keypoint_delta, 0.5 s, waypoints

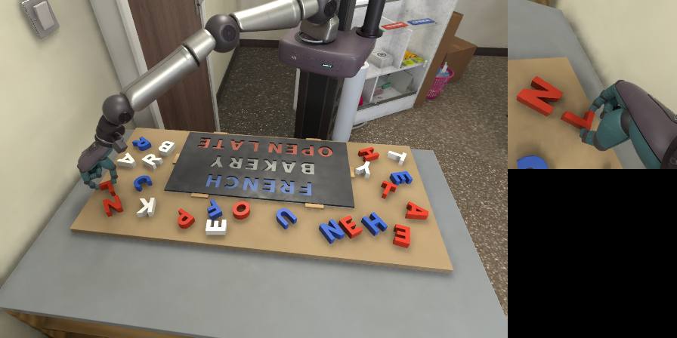R -450 642 583, 0 100 0, -88 0 -47, 18, tips 15 23 124, 15 69 126, 6 43 74, -10 40 66, -22 39 60. Base. Camera 682, -1 71 70, 100 2 0

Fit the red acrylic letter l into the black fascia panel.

R501484500484500493514500509t501513497i501487497m500500497r500500497l501500497
